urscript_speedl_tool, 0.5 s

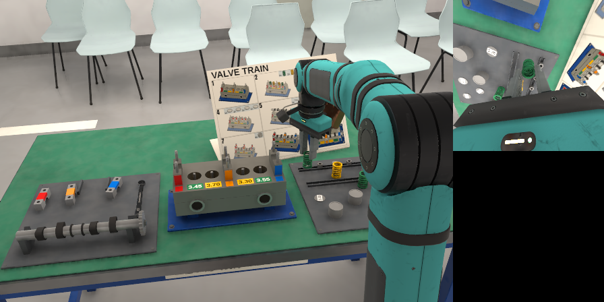R 197 626 978, 0 100 0, -57 0 82, 26. Camera 1500, -3 53 85, 100 5 0

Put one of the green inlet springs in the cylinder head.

speedl(in_tool([0.017, 0.001, -0.267, -0.01, -0.01, 0.28]), a=5)
rq_move(255)
